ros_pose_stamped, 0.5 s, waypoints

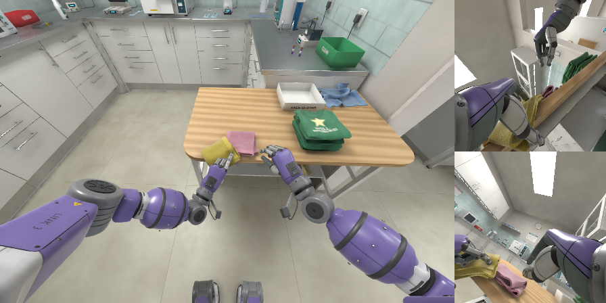R 484 -130 881, 75 39 -53, 47 25 85, 2, tips 15 34 125, 16 59 126, 6 43 74, -10 40 66. L 511 -1 790, 87 -36 -33, -21 33 -92, 50, tips 15 -2 125, 15 -91 126, 6 -43 73, -10 -40 65. Base. Head 0 52. Camera 161 0 1310, 62 0 -78, 0 -100 0
right_pose: {position: {x: 0.4838, y: -0.1296, z: 0.8813}, orientation: {x: 0.451, y: 0.749, z: 0.415, w: 0.252}}
right_gripper: {position: 0.0020}
right_thumb: {thumb_x: 0.0151, thumb_y: 0.0342, thumb_z: 0.1246}
right_index: {index_x: 0.0160, index_y: 0.0592, index_z: 0.1257}
right_middle: {middle_x: 0.0061, middle_y: 0.0433, middle_z: 0.0745}
right_ring: {ring_x: -0.0099, ring_y: 0.0402, ring_z: 0.0663}
left_pose: {position: {x: 0.5111, y: -0.0013, z: 0.7898}, orientation: {x: -0.376, y: 0.723, z: -0.442, w: 0.375}}
left_gripper: {position: 0.0504}
left_thumb: {thumb_x: 0.0147, thumb_y: -0.0019, thumb_z: 0.1254}
left_index: {index_x: 0.0148, index_y: -0.0914, index_z: 0.1264}
left_middle: {middle_x: 0.0065, middle_y: -0.0434, middle_z: 0.0726}
left_ring: {ring_x: -0.0100, ring_y: -0.0402, ring_z: 0.0645}
base: {forward: 0.0000, left: 0.0000, turn_left: 0.000}
head: {pan: -0.002, tilt: 0.902}

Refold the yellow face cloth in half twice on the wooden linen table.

right_pose: {position: {x: 0.4838, y: -0.1295, z: 0.8813}, orientation: {x: 0.451, y: 0.749, z: 0.415, w: 0.252}}
right_gripper: {position: 0.0025}
right_thumb: {thumb_x: 0.0151, thumb_y: 0.0338, thumb_z: 0.1249}
right_index: {index_x: 0.0159, index_y: 0.0593, index_z: 0.1257}
right_middle: {middle_x: 0.0060, middle_y: 0.0431, middle_z: 0.0744}
right_ring: {ring_x: -0.0099, ring_y: 0.0402, ring_z: 0.0670}
left_pose: {position: {x: 0.5172, y: -0.0003, z: 0.7926}, orientation: {x: -0.332, y: 0.720, z: -0.449, w: 0.412}}
left_gripper: {position: 0.0000}
left_thumb: {thumb_x: 0.0172, thumb_y: -0.0432, thumb_z: 0.1188}
left_index: {index_x: 0.0182, index_y: -0.0503, index_z: 0.1193}
left_middle: {middle_x: 0.0062, middle_y: -0.0434, middle_z: 0.0686}
left_ring: {ring_x: -0.0100, ring_y: -0.0406, ring_z: 0.0606}
base: {forward: 0.0001, left: 0.0001, turn_left: 0.000}
